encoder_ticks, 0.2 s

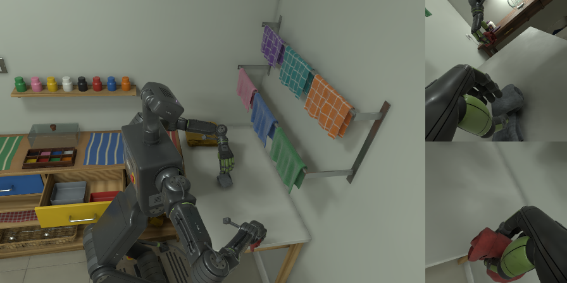R joints 84 96 -111 127 71 -26 2, 354 -325 246, 8 4 -100, 84 54 9, 14, tips 14 26 125, 22 54 126, 4 56 126, -13 49 122, -28 50 109. L joints 51 40 -60 75 123 -75 -87, 452 123 228, -10 -39 -92, 22 89 -40, 28, tips 15 -26 124, 21 -68 126, 4 -68 125, -12 -69 122, -27 -71 109. Torso joints 426. Base. Camera -252 -944 1383, 40 69 -60, 90 -43 10
3004,3139,780,3489,2861,1753,2073,14,14,26,125,22,54,126,4,56,126,-13,49,122,-28,50,109,2629,2506,1365,2901,3443,1194,1054,28,15,-26,124,21,-68,126,4,-68,125,-12,-69,122,-27,-71,109,426,0,0,2048

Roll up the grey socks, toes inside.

3004,3139,780,3489,2860,1753,2074,0,15,30,124,21,52,125,4,54,125,-12,48,121,-28,50,109,2662,2524,1334,2975,3368,1235,1149,32,15,-24,124,21,-70,126,4,-70,125,-12,-70,122,-27,-72,109,426,0,0,2048
